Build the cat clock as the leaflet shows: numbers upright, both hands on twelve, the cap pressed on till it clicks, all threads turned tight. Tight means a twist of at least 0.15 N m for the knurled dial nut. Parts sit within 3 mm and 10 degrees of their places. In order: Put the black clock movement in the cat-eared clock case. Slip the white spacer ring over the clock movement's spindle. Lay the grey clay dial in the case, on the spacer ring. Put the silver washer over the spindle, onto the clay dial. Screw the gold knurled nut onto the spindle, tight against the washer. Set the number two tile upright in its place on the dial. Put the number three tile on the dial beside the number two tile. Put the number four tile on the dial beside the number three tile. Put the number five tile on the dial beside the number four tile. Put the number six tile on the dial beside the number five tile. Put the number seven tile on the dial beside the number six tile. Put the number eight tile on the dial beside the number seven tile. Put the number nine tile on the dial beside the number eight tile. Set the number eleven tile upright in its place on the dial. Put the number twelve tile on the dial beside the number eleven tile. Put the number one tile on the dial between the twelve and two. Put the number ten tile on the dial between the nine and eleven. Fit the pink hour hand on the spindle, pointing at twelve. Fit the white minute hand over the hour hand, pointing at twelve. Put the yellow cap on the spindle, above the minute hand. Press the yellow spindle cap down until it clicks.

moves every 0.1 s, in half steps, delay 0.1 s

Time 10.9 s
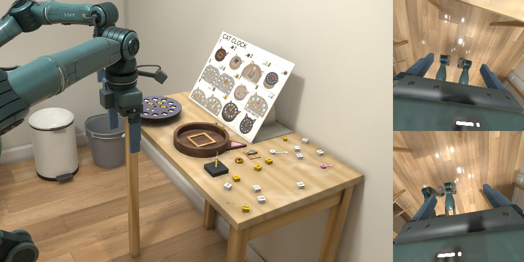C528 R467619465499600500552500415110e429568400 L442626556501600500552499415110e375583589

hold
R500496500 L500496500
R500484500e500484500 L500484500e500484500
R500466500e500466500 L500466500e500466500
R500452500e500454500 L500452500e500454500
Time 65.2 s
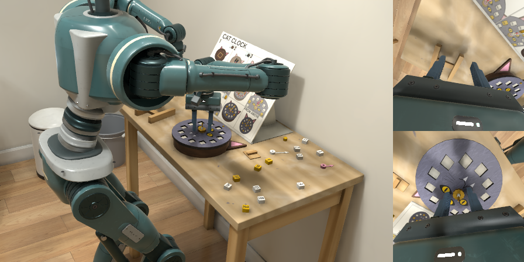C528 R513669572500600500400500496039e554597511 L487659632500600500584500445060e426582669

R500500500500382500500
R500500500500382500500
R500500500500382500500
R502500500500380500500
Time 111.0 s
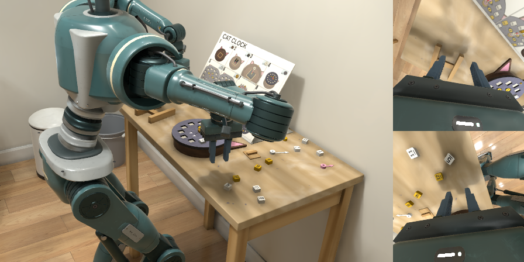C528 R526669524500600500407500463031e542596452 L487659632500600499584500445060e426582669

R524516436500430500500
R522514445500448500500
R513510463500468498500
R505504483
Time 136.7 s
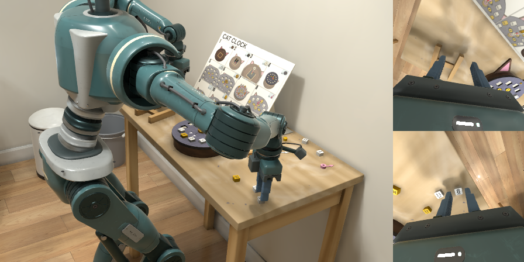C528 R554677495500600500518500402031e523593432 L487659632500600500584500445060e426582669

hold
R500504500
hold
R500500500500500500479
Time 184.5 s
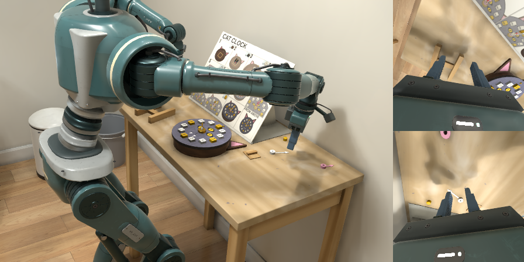C528 R587671552490599503467499406031e555592488 L487659632500600500584500445060e426582669

R602514451499434484500
R585510458500450488500
R560508472500468492500
R532504487501484494500
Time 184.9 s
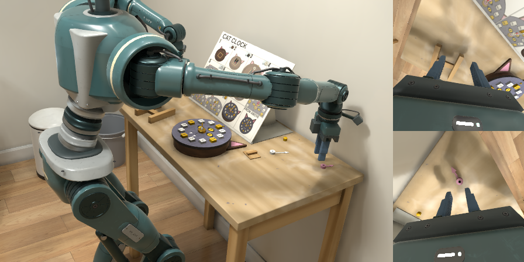C528 R606673543498600500507500400031e555596492 L487659632500600500584500445060e426582669

R513502495499494496500
hold
hold
hold
hold
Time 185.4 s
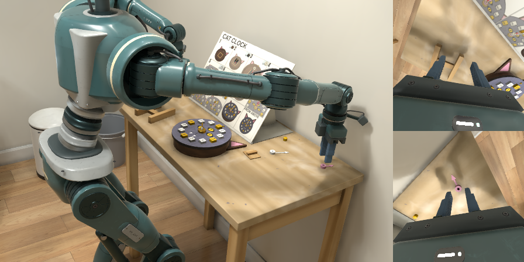C528 R609674542500600500512500401031e555597493 L487659632500600500584500445060e426582669

hold
R500520500
R500538500
R500542500
R500530500
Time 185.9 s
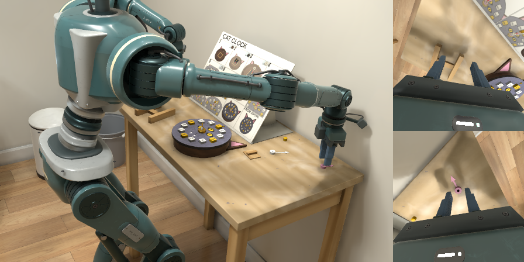C528 R609678542500600500512500401031e555599494 L487659632500600500584500445060e426582669

R500516500
hold
hold
R500500500500500500479
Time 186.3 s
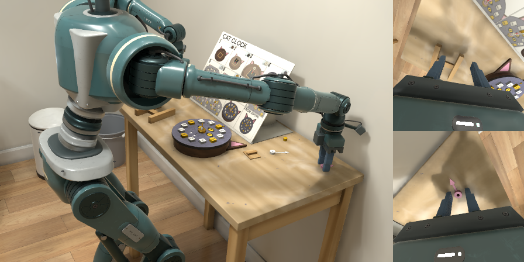C528 R609682542500600500512500401031e555601496 L487659632500600500584500445060e426582669

hold
hold
hold
hold
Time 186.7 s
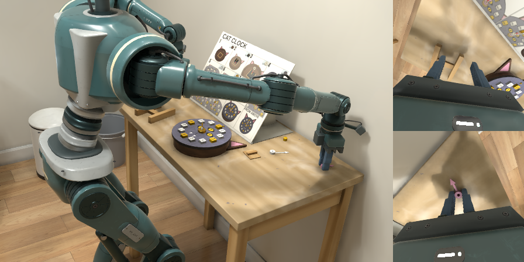C528 R609682542500600500512500401017e555601496 L487659632500600500584500445060e426582669

hold
R500500500500500500492
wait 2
R487484505
R468468513500498500500
R435462523500496500500
R407466533500494502500e500460459
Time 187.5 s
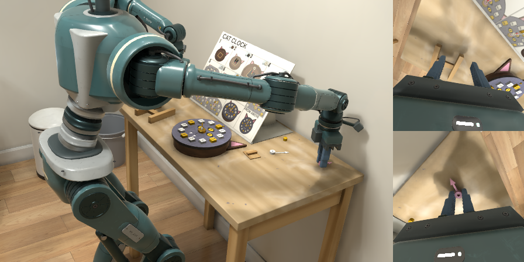C528 R606679543500600500513500401017e555598493 L487659632500600500584500445060e426582669

R389470539500494502500
R384474540500492502500
R382476540500492502500
R382478542498490502500
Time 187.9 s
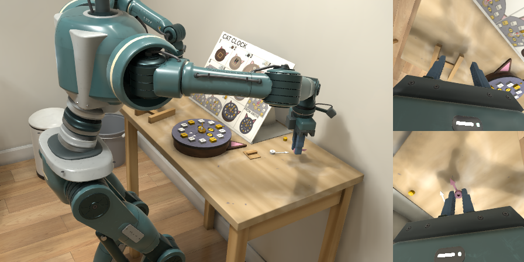C528 R585672550501600500517500402017e555591485 L487659632500600500584500445060e426582669

R382478542498490500500
R384476542500490500500
R384476542500490502500e502482532
R384476542500490502500e502482542
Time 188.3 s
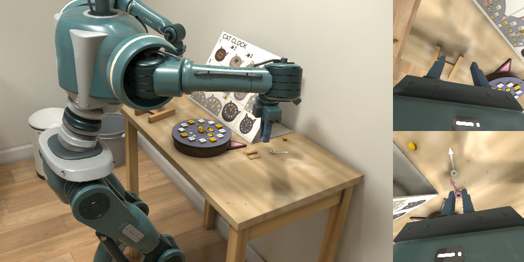C528 R560667559501600500524500403017e555588487 L487659632500600500584500445060e426582669

R384478542500492500500e501484555
R384478540500492500500e499486564
R387478539500492502500
R395480537500494502500
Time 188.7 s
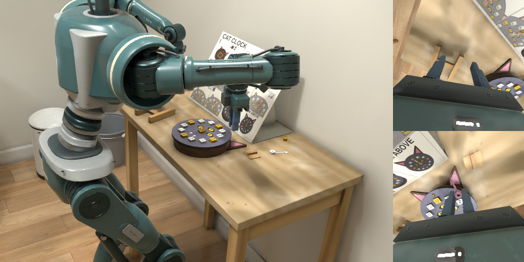C528 R535662567501600500530500405017e555584498 L487659632500600500584500445060e426582669

R418484529500496502500
R443490520
R471494510500498500500
hold
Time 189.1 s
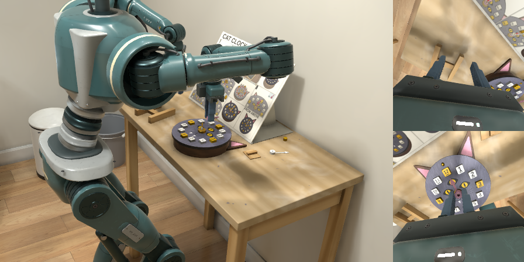C528 R518658573500600500533500406017e554583510 L487659632500600500584500445060e426582669

hold
hold
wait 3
R487508496
R478514492498500500500
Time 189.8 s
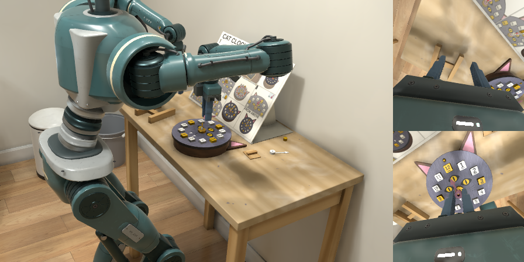C528 R516658573500600500534500406017e554582511 L487659632500600500584500445060e426582669

R482518493
R493518497
R498518498
R500518500
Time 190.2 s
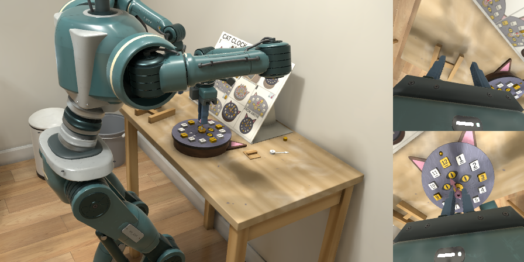C528 R513661572500600499534499406017e553584512 L487659632500600500584500445060e426582669

R500518500
R500518500
R500518500
R502516500
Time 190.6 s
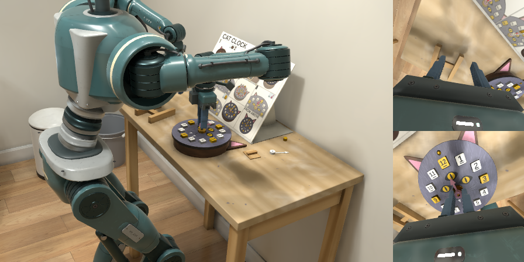C528 R513665572500600499534499406017e554587513 L487659632500600500584500445060e426582669

R500512500
hold
hold
hold
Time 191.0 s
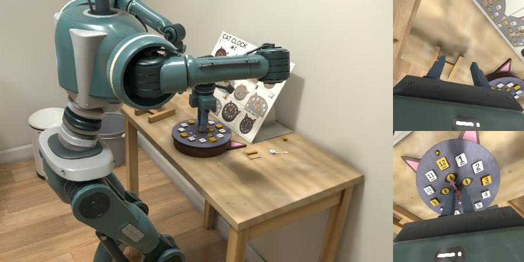C528 R513668572500600499534499406017e553588513 L487659632500600500584500445060e426582669

hold
R500500500500500500511
hold
hold
hold
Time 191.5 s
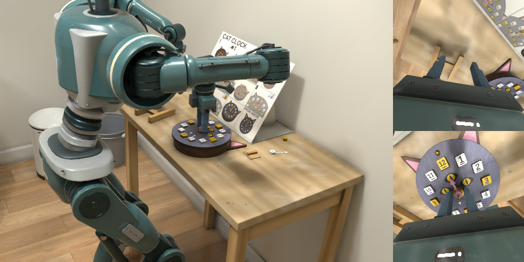C528 R513668572500600499534499406028e553588513 L487659632500600500584500445060e426582669

R504490499
R513474502
R538470507500502500500
R574480512500506500500e506484468
R602492512500510500503e505492466
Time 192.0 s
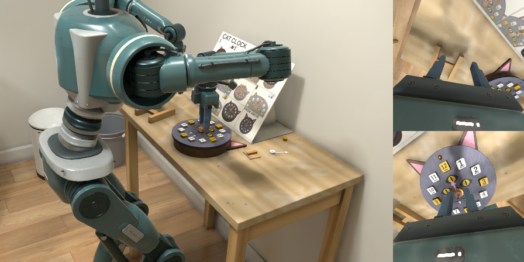C528 R516664573500600499534499406028e554586511 L487659632500600500584500445060e426582669

R614502510500510500500e505500466
R615506501502512500500
R614508487502512500500
R612508469500512500500
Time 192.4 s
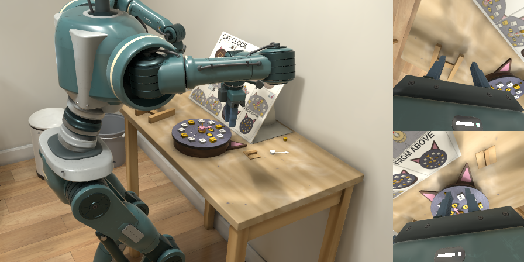C528 R539664575500600500526500404031e555586504 L487659632500600500584500445060e426582669

R607508454500512500500
R599516445500512500500
R587526446502510498500
R567536456500508498500
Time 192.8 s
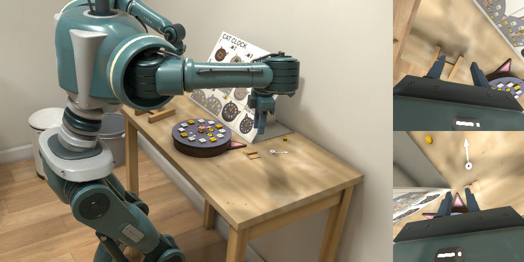C528 R562666566499600500518500402031e556588495 L487659632500600500584500445060e426582669

R540538476
R516530491500502500500
R504516497
hold
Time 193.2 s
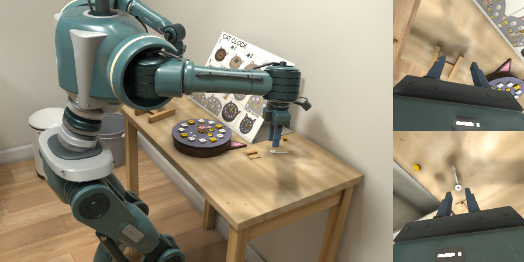C528 R571673560500600500514500401031e556592491 L487659632500600500584500445060e426582669

R500500500
hold
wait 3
R500520500e501500506
R500538500500498500500
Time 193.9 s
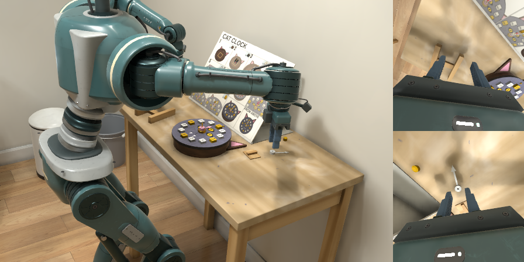C528 R572674560500600500514500401031e556592491 L487659632500600500584500445060e426582669

R502540502
R500528502
R500518500
hold
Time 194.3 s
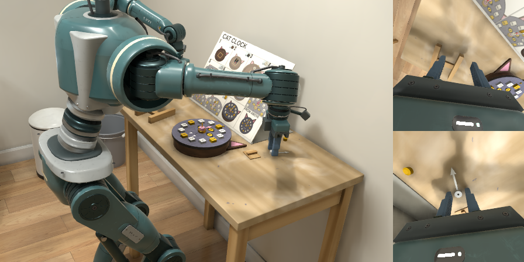C528 R571681560500600500515500401031e556595493 L487659632500600500584500445060e426583669

hold
R500498500500500500479
hold
hold
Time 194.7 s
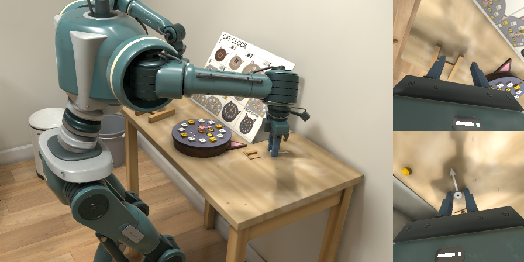C528 R572682560500600500515500401022e556595493 L487659632500600500584500445060e426583669

hold
hold
R500500500500500500492
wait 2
R492480502500498500500
R476458505500496500500
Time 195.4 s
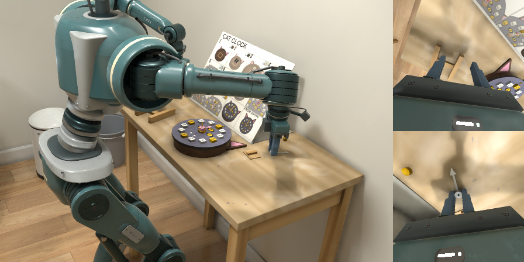C528 R571681560500600500515500401017e556595493 L487659632500600500584500445060e426583669

R444444515500488500500
R411444524500482500500
R390452530500476500500
R384462530500474500500
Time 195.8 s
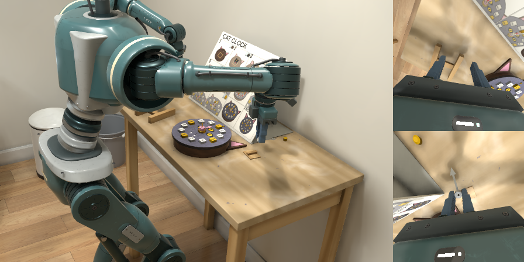C528 R558670564500600500525500403017e556590492 L487659632500600500584500445060e426583669

R380468530498472500500
R380468532498472500500e497474554
R382470532498474500500
R389472528500478502500
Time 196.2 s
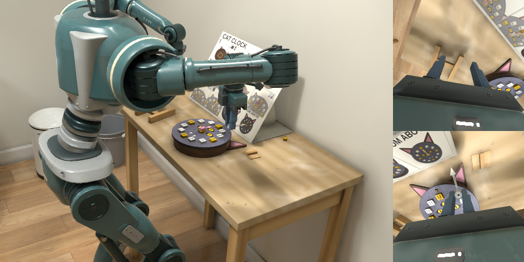C528 R533663570501600500543499410017e555585500 L487659632500600500584500445060e426583669

R413478522500484502500
R440484514500490502500
R471492508
R491498504
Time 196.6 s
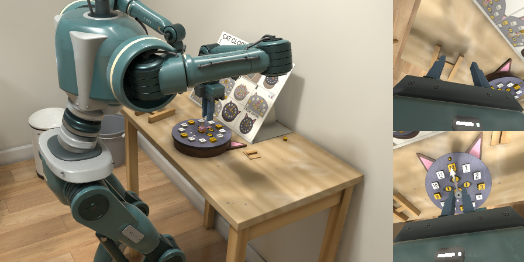C528 R516658574500600500553500415017e553582511 L487659632500600500584500445060e426583669

hold
R500500500500500500500
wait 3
R490508492
R481514487500500498500
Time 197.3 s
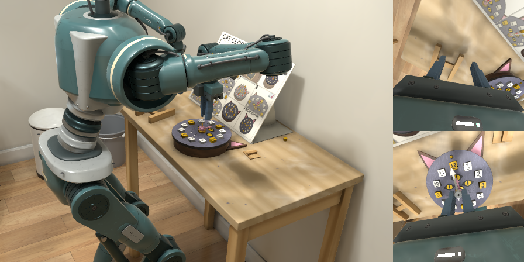C528 R516658574500600500553500415017e553582512 L487659632500600500584500445060e426583669

R484518489
R493518495
R500518498
R502516500
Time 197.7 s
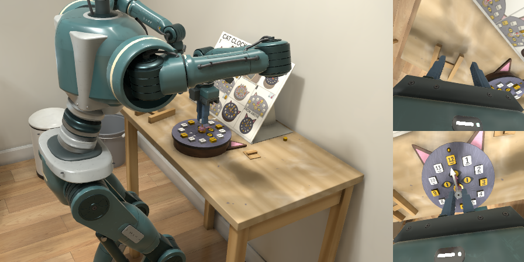C528 R513661572501600500553499415017e553584513 L487659632500600500584500445060e426583669

R500516500
R500516500
R500510500
hold
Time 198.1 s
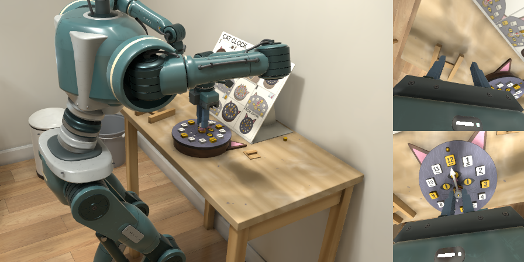C528 R513665572501600500553500415017e553586513 L487659632500600500584500445060e426583669

R500500500
hold
hold
R500500500500500500511
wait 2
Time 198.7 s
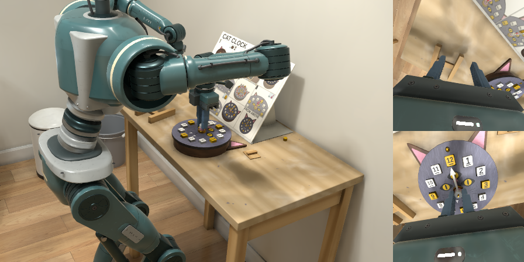C528 R513665572501600500553500415020e553586513 L487659632500600500584500445060e426583669

hold
R500488500500502500500
R500464500498506502500
R520450498497518505500
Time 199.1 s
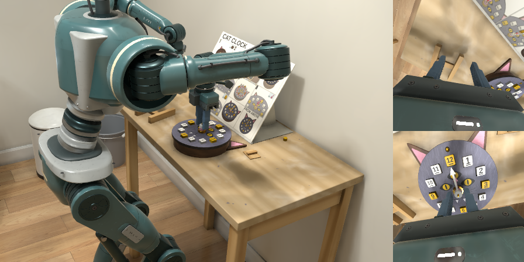C528 R513665572501600500552499415028e553585513 L487659632500600500584500445060e426583669

R558450494496536509500
R592466492496552513500e508488437
R610490490497564517500
R615506491500572518500
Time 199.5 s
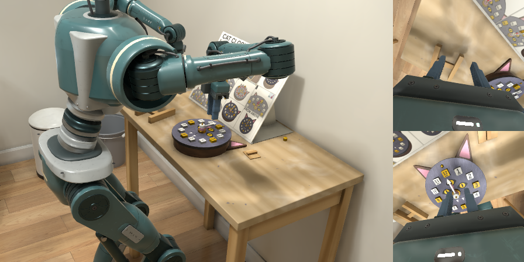C528 R524655571494600498531500405028e554582505 L487659632500600500584500445060e426583669

R613512492500576520500
R607512495502574520500
R604514498506574517500
R606516499509576516500
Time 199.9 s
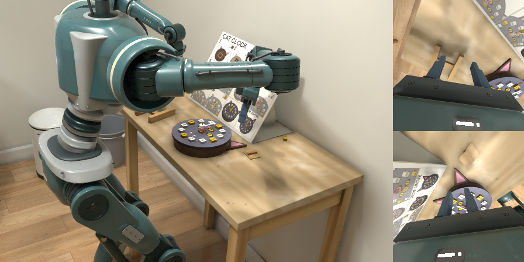C528 R547657570480598504478500403028e555587494 L487659632500600500584500445060e426583669

R609520503511576516500e500524480
R611526506513574514500e500522492
R615534512515574511500
R606544521514570509500
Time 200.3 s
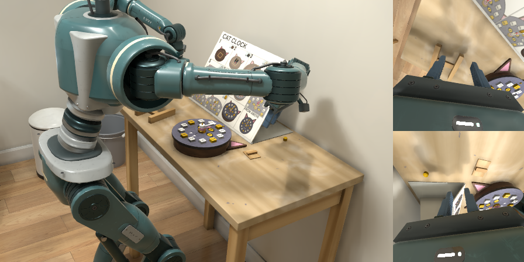C528 R570661571476594524430500429028e556592490 L487659632500600500584500445060e426583669

R589552539514562507500
R555548550511546504500
R512534551508528500500 L500500500
R489516537506514499500
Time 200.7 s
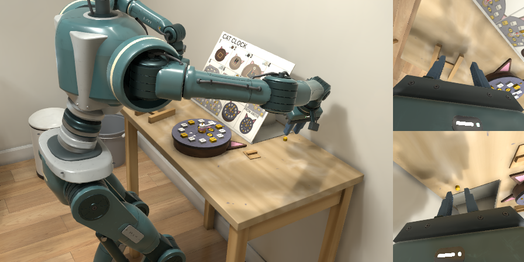C528 R588672577484590541406499466028e555600495 L487659632500600500584500445060e426583669

R489506518
hold
R498500502
hold
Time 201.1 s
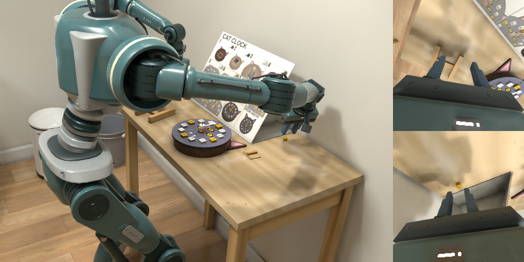C528 R587674582487589544404500472028e555602497 L487659632500600500584500445060e426583669

hold
hold
hold
R495516507
R492534512
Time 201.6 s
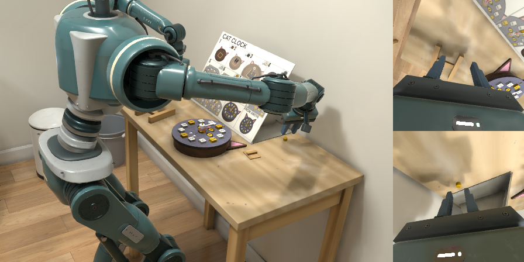C528 R587674582488589544404500472028e555602497 L487659632500600500584500445060e426583669

R493538514498500500500
R495528513
R498514509
hold
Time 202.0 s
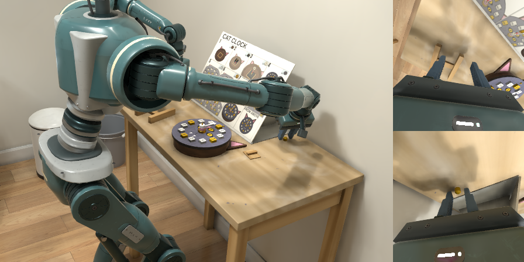C528 R585681585487589543404500472028e554605501 L487659632500600500584500445060e426583669

hold
R500500500500500500472
hold
hold
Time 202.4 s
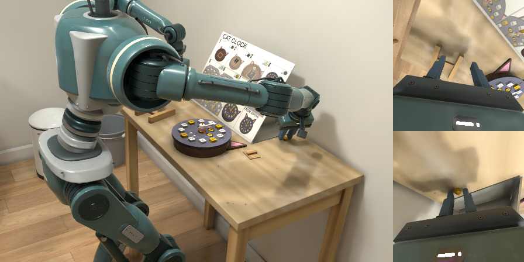C528 R585681585487589543404500472018e554605501 L487659632500600500584500445060e426583669

hold
hold
hold
R511486482
R513470463
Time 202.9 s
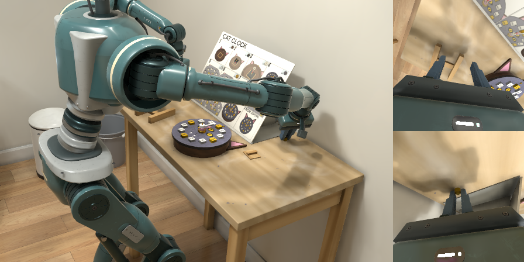C528 R585681585487589543404500472013e554605501 L487659632500600500584500445060e426583669

R481464447
R435472442
R398482447e493460405
R378490461e492462428
